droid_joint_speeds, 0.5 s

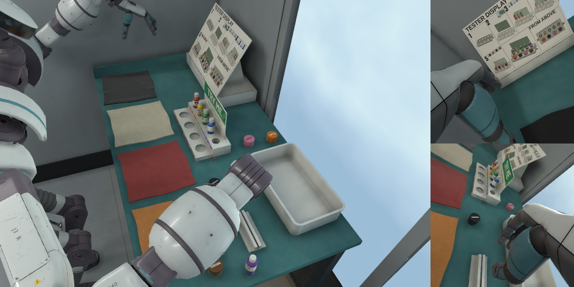R joints 79 77 -43 105 104 -67 -46, 662 -424 187, 11 -5 -99, 42 91 0, 40, tips 21 28 153, 30 88 155, 5 89 154. L joints 30 62 29 116 66 -91 11, 584 572 239, 0 0 -100, -100 0 0, 119, tips 21 13 152, 30 -130 154, 6 -130 154. Torso joints 409. Base. Camera 347 -915 968, 29 65 -70, 93 -37 4

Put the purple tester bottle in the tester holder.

[-0.18, 0.28, 0.05, -0.18, 0.22, 0.14, -0.20, 0.66, 0.000, 0.000, 0.000, 0.000, 0.000, 0.000, 0.000, 0.000, 0.000, 0.00, 0.00, 0.00, 0.00, 0.00, 0.00, 0.00, 0.00, 0.000, 0.000, 0.000, 0.000, 0.000, 0.000, 0.000, 0.000, 0.000, 0.000, 0.000, 0.000, 0.000]
